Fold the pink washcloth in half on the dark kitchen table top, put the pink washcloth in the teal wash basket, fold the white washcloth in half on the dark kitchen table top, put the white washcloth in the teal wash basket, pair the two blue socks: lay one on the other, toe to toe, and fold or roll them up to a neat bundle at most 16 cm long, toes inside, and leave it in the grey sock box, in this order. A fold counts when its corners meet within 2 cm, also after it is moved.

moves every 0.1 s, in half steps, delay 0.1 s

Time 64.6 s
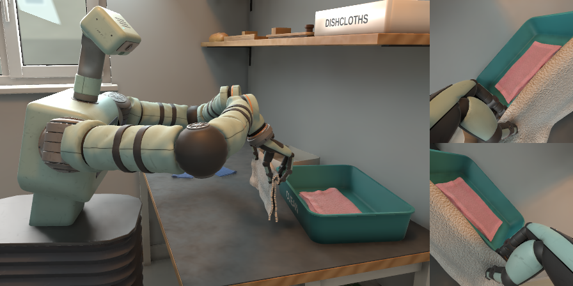C514 R538584482500600500600500506004t512520604i518536603m504537605e491545409 L535584534500600501400500494003t513479604i518463604m503462605e480565596

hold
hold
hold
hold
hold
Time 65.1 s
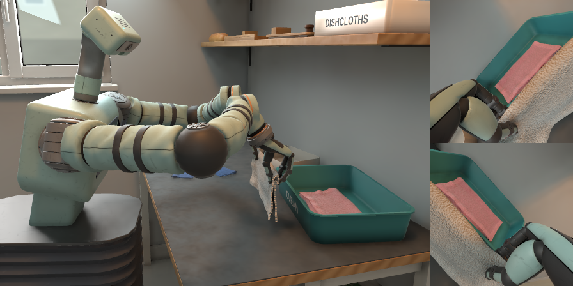C514 R538584482500600500600500506004t512520604i518536603m504537605e491545409 L535584534500600501400500494003t513479604i518463604m503462605e480565596

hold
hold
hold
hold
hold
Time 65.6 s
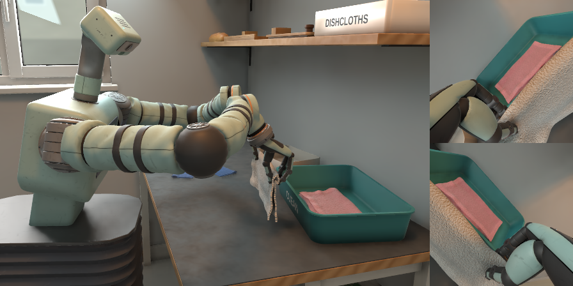C514 R538584482500600500600500506004t512520604i518536603m504537605e491545409 L535584534500600501400500494003t513479604i518463604m503462605e480565596

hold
R514498502 L514498502
R533500505500500497500 L533500505500500497500
R559504508501500496500 L559502508500500494500
R580506511501500493500 L577506511500500494500
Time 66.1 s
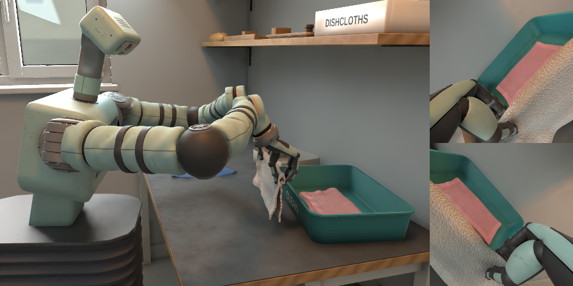C514 R544585482501600500600499506004t512520604i518536603m504537605e492546411 L540585535501600501400501494003t513479604i518463604m503462605e481565595

R586512510501498493500 L586510510500500494500
R582518509501498493500 L583516511499500492500
R573530507499500492500 L572530509499500492500
R561544505501500490500 L560544507499500492500
R553552506502500491500 L554554504501500490500
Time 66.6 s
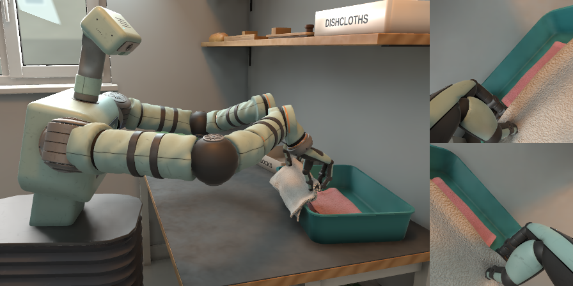C514 R566591485506600500600494507004t512520604i518536603m504537605e496553422 L563591537506600500400506493003t513479604i518463604m503462605e484568586

R550556503502500491500 L551556505502500491500
R550552503501500490500 L550552503501500490500
R548546502501500490500 L547544504501500490500t503467486
R543538502501500490500 L544538504501500490500
R539532504501500490500 L540530503501500490500
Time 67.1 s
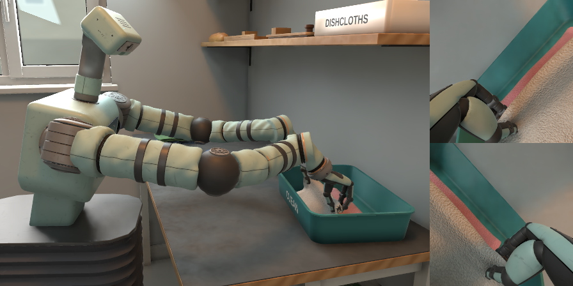C514 R581606486512599501599488507004t512521604i518536603m504538605e497562431 L578606539512599501401512493003t513478604i518463604m503462605e486573578

R527522502499500492500 L527520502499500492500
R514512502500500494500 L514512502500500494500
hold
R498498499500500497500 L497498500500500497500
L497496500
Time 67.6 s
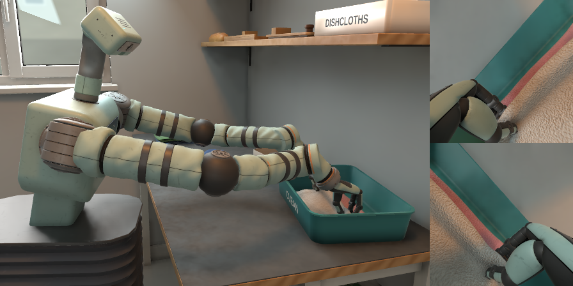C514 R587611487517599501598483506004t512521604i518537604m504538605e498565439 L584611539517599501402517493003t513478604i518463604m503462605e487573572

L497496500
hold
hold
L494496500
R494494500
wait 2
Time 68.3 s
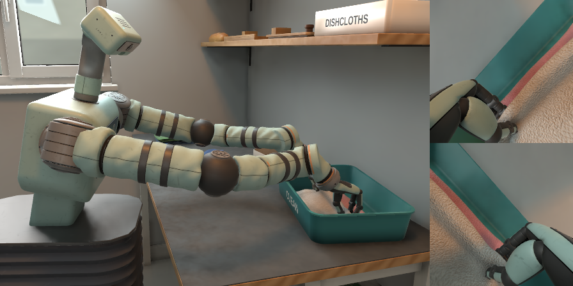C514 R587611487517598501598483507004t512521604i518537604m504538605e497565438 L584611539517598501402517493003t513478604i518463604m503462605e487573573

hold
Rt504530489i497486492m501493495 Lt503471489i497515491m501508495
Rt502516496i500502500m500507500 Lt501485496i500499499m500493500
Rt501499500i501521502m500522500 Lt500503500i501479502m500478501
Rt501491501i500526502m500523501 Lt499510500i500477501m499473501
Rt501488501i499522500m501518499 Lt499513501i499475500m500479499
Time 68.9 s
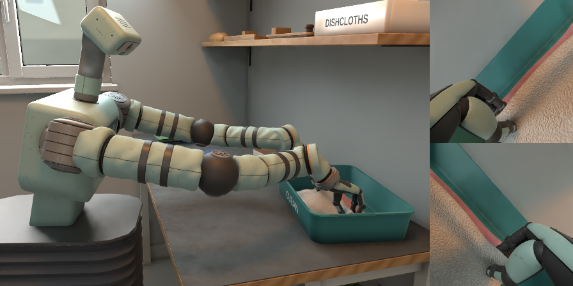C514 R587611487518598501598482507020t513521604i519553606m503555606e497565438 L584611539517598501402517493020t513479604i519447606m503444606e487573573

Ri499515499m501512499 Li499486500m500490499
Rt500497499i499506499m501506499 Lt500504500i499494500
Ri500502500m500503500
Lt500499500i500501500
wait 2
R496494499t500500501 L496494499
hold
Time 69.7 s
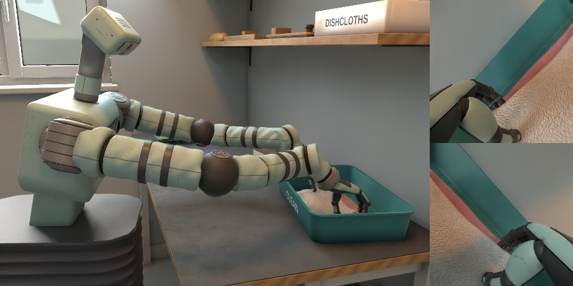C514 R587611487518598501598482507040t513513604i518566605m504566605e497565438 L584611539517598501402517493040t513487604i518434605m503434605e487573573

L497494500
R496494499 L496494502
L494494500
R497494500 L496494499
hold
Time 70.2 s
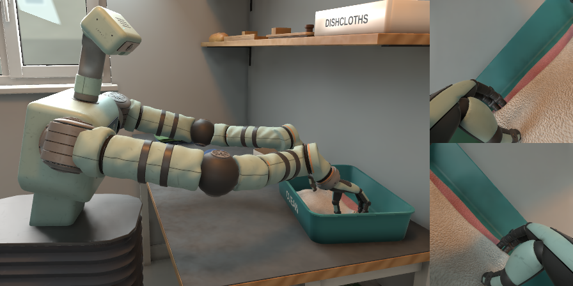C514 R587610487518598501598482506040t513513605i518566605m504566605e497565438 L583610539517598501402517493040t513487604i518434605m503434605e487573573

R496494499 L497494500
R496494499
R494490500 L494490500
R494484500 L493482499
R490468499 L492468501
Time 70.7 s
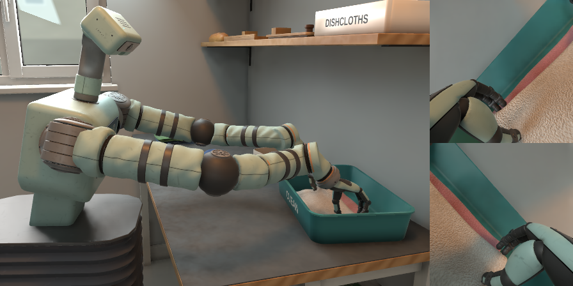C514 R587609487518598501598482506040t513513605i518566605m504566605e498564438 L583609539517598501402517493040t513487604i518434605m503434605e487573573

R487450500 L487450500
R483436498e503468487 L481436497
R474428496500500503500 L476430498500500503500
R464424496499500507500 L464424498499500507500e505468512
R453420496500500513500 L452420498500500513500e503464515
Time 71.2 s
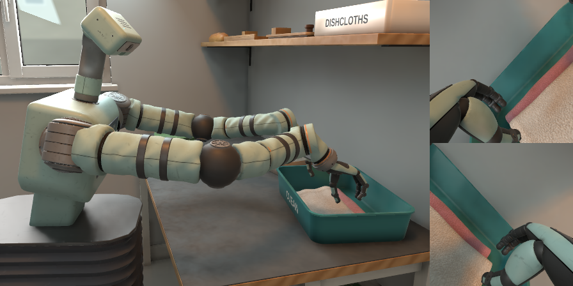C514 R584596486517599501598483506040t513513605i518566605m504566605e498558433 L580596539517599501402517493040t513487604i518434605m503434605e487569577

R439422498500500516500 L439422495500500516500e501468517
R426430497498500517500 L426430494498500517500e500474518
R429444494498500517500 L430444495500500516500
R443460496500500513500 L444462497500500513500
R463478497499500510500 L463478497499500510500
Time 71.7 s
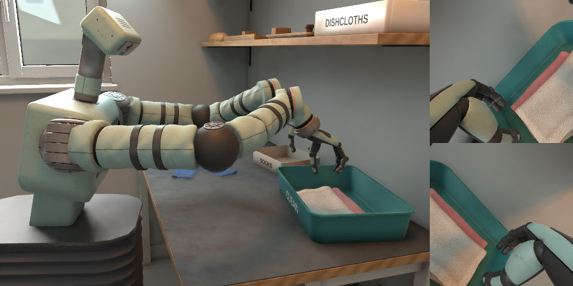C514 R566577485503600500600497507040t513513605i518566605m504566605e496546423 L562577538504600500400504493040t513487604i518434605m503434605e486561584

hold
hold
L497498500
hold
hold
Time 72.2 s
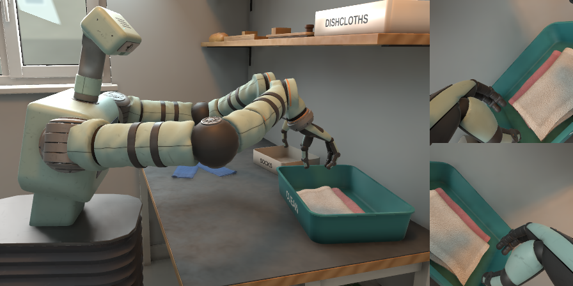C514 R563575485500600500600500507040t513513605i518566605m504566605e496545423 L559575537500600500400500493040t513487604i518434605m503434605e486560584

B499502501
B496508503
B492517505
B488525508
B483533511
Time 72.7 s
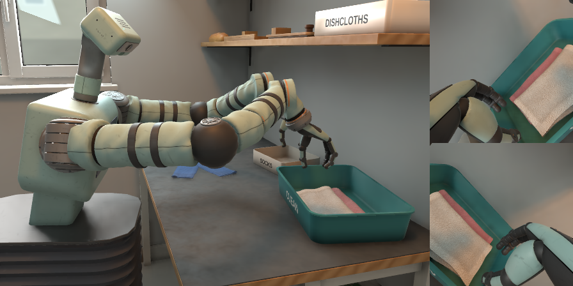C514 R561576491500600500600500508040t513513605i518566605m504566605e494545431 L556575543500600501400500492040t513487604i518434605m503434605e481560593

B479541513
B477547515
R496496502 B474552517
B472555518
B470558519
